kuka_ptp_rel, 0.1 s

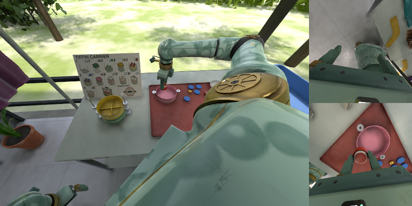R joints 55 86 -59 111 113 -97 37, 377 -460 961, 1 0 -100, 29 -96 1, 43. L joints 2 5 -8 112 56 -136 61, 343 218 769, 0 0 -100, 0 -100 0, 110. Torso joints 355. Base. Head -50 52. Camera 109 -58 1385, 40 -47 -78, -76 -65 0

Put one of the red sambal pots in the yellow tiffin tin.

R: PTP_REL {A1 5.41, A2 -2.46, A3 -4.12, A4 1.98, A5 0.96, A6 -2.64, A7 5.55}
R: GRIP(38.9)
L: PTP_REL {A1 -0.01, A2 0.06, A3 -0.02, A4 -0.03, A5 -0.01, A6 0.10, A7 -0.03}
